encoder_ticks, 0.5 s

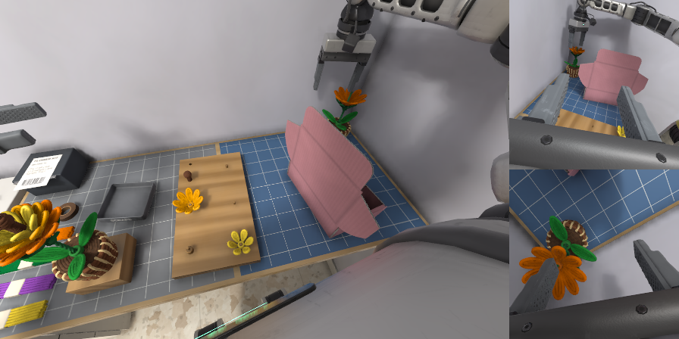R joints 106 57 -108 68 -81 89 -143, 510 -437 1020, 0 0 -100, 47 88 0, 86. L joints 34 57 -23 97 -33 71 -72, 429 183 1130, 1 -100 -2, -100 -1 0, 56. Torso joints 433. Base. Head -22 52. Camera 110 -29 1299, 57 -24 -78, -38 -92 0
3252,2698,822,2816,1129,3064,423,86,2436,2697,1783,3156,1673,2857,1234,56,433,0,0,2048,1793,2636

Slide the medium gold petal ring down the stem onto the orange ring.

3234,2590,824,2931,1149,3016,628,86,2436,2697,1782,3156,1673,2856,1235,56,432,0,0,2048,1794,2635
